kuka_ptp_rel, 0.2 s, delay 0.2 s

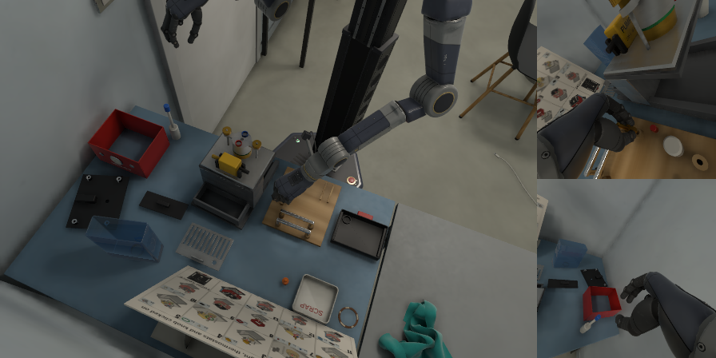R joints 54 13 -49 128 -1 -85 13, 458 -272 411, 25 -7 -97, 93 -25 26, 29, tips 15 24 124, 24 69 126, 7 69 125, -10 40 66, -21 39 60. L joints 65 21 -95 66 29 -25 -9, 479 137 66, 6 -3 -100, -90 43 -7, 7, tips 16 -34 124, 23 -55 125, 6 -57 126, -10 -42 56, -22 -41 51. Torso joints 809. Base. Camera 898 404 1068, -38 -30 -88, -67 74 4

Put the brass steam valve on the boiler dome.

R: PTP_REL {A1 -0.08, A2 0.10, A3 -0.01, A4 -0.11, A5 -0.01, A6 0.00, A7 0.10}
R: GRIP(29.3)
L: PTP_REL {A1 2.13, A2 1.33, A3 0.17, A4 9.20, A5 -0.54, A6 -8.40, A7 1.72}
L: GRIP(0.0)
L: SET_thumb({thumb_x -0.4, thumb_y -1.0, thumb_z -0.5})
L: SET_index({index_x 0.0, index_y 1.2, index_z -0.2})
L: SET_middle({middle_x -0.5, middle_y 0.9, middle_z -0.9})
